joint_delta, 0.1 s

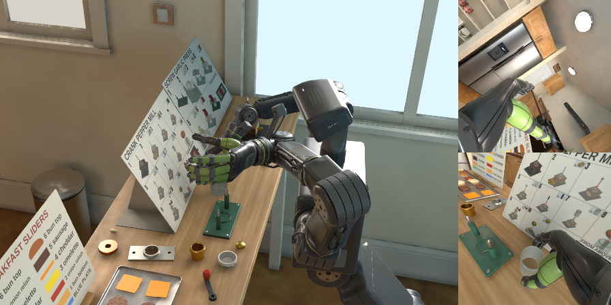R joints 101 96 -109 123 105 -45 8, 364 -301 61, -13 40 -91, 95 30 0, 73, tips 15 3 124, 24 91 126, 6 91 125, -10 40 66, -21 39 60. L joints 9 146 53 139 -109 109 15, 320 251 536, 98 12 17, 13 -99 -9, 96, tips 15 12 123, 21 -106 124, 4 -106 125, -13 -107 122, -28 -104 102. Torso joints 394. Base. Camera 79 1352 1291, 13 -82 -56, -99 -15 1

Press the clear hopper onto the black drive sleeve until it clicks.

R500500500500500499501495t500505500i500496500m500495500r500500499l500500500 B500500500
